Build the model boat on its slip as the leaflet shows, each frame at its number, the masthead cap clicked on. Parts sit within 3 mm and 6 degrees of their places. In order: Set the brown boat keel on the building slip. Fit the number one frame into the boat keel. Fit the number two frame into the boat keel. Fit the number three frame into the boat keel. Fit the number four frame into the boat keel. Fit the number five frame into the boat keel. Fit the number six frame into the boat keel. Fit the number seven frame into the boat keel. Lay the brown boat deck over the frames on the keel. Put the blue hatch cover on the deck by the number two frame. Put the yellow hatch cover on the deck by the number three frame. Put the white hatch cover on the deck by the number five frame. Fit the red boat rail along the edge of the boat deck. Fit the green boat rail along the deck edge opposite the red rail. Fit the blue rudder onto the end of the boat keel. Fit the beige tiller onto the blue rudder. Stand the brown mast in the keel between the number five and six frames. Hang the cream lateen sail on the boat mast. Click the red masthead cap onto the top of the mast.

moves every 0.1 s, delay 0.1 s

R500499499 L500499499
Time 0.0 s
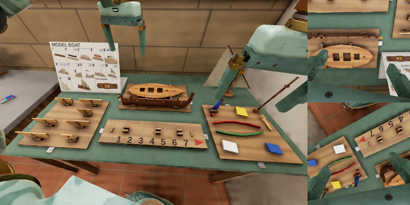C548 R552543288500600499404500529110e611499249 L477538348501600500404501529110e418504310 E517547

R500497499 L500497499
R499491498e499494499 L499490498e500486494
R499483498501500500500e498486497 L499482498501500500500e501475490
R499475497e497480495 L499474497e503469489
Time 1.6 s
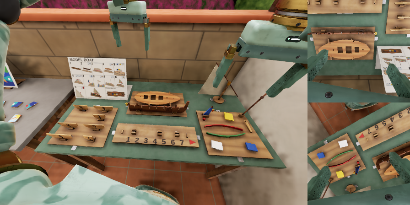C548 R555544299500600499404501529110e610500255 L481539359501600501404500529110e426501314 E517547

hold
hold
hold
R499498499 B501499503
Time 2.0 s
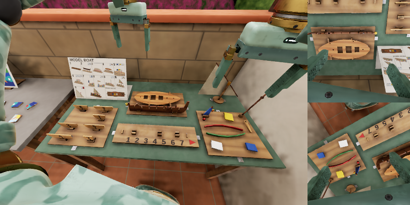C548 R555544299500600499404500529110e610500255 L481539359501600501404500529110e426501313 E517547

B505498511
B510495523
R500500501 B515493535
B519492543
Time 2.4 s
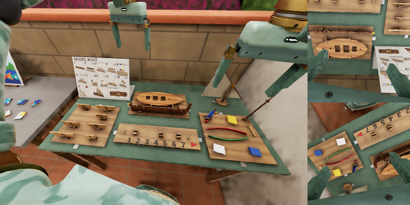C548 R555544299500600499404500529110e610500255 L481539359501600501404500529110e426501314 E517547

B521491547
B521491547
B519492542
B515493533
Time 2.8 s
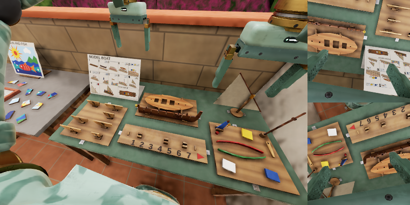C548 R555544299500600499404500529110e610500255 L481539359501600501404500529110e426501313 E517547

B509495521
hold
L500499497500500500500
hold
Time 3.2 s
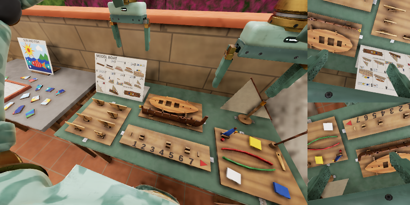C548 R555544299500600499404500529110e610500255 L481539359501600501404501529110e426501313 E517547

hold
hold
L500499500
hold
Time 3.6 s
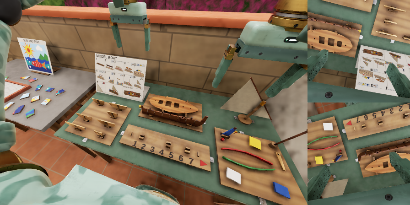C548 R555544299500600499404500529110e610500255 L481539359501600500404501529110e426501313 E517547

hold
hold
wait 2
R498502499499501501500
R495504500497502503500
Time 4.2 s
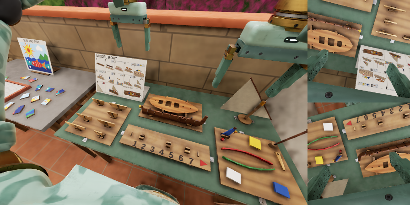C548 R555544299500600499404500529110e610500255 L481539359501600500404501529110e426501313 E517547

R491507501496503506500e499504505
R488510501494505508500e499505505
R484513501493506510500e499507507
R480515501491508512500e499511510
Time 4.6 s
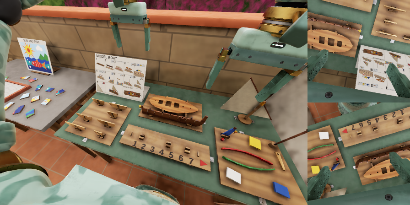C548 R550548300489599490407493536110e610503258 L481539359501600500404501529110e426501313 E517547

R477515502489511514500e499513511
R474516503487513516500e499517513
R470516505485516518500e499520514
R467516508482519519500e498522515
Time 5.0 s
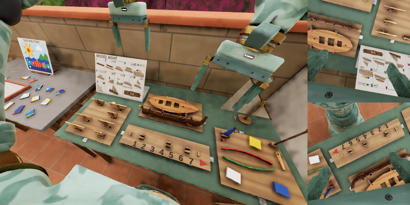C548 R539555301464591477418482555110e609509263 L481539359501600501404501529110e426501313 E517547

R465515511480522520500e498521513
R464513515477526520500e498524513
R463511521475529521500e497526513
R463508527473531521500e496529514
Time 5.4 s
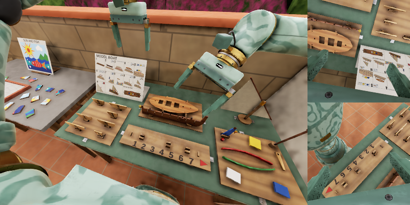C548 R524561307432567470449487585110e607519269 L481539359501600501404500529110e426501313 E517547

R463503533473532521500e495529513
R462496537474532521500e492524513
R462489541475532521500e491519511
R464484545474532521500e489517511
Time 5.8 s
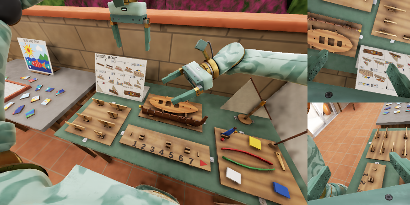C548 R508560323407534487492515599110e604528275 L481539359501600500404500529110e426501313 E517547

R469483548473532520500e488514510
R475488551470533519500e487513510
R482497552467534517500e488516509
R489508551464533515500e487516509
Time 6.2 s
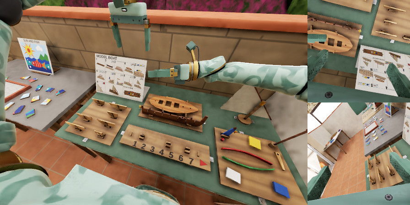C548 R497556344403512523526558578110e598534279 L481539359501600500404501529110e426501313 E517547

R495520547461533514500e486516509
R499533540459532511500
R501545531457531509500
R502554520455530506500e484518507
